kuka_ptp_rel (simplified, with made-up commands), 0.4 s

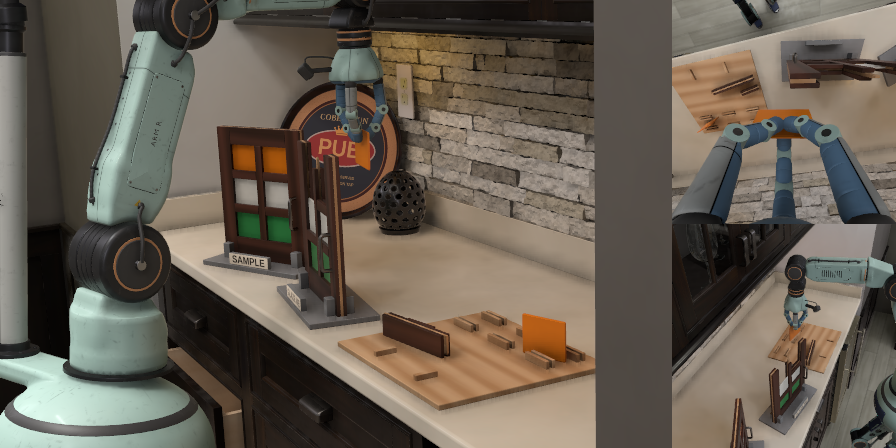R joints 11 8 76 1 88 -36, 452 -87 341, 0 -1 -100, 91 41 0, 3, tips 0 -9 146, 7 3 147, -10 6 147. Torso joints 283. Base. Camera -1045 -1320 615, 74 64 -22, 65 -76 -5

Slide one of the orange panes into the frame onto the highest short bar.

PTP_REL {A1 -9.39, A2 0.78, A3 -6.90, A4 -1.18, A5 6.28, A6 8.88}
GRIP(0.0)
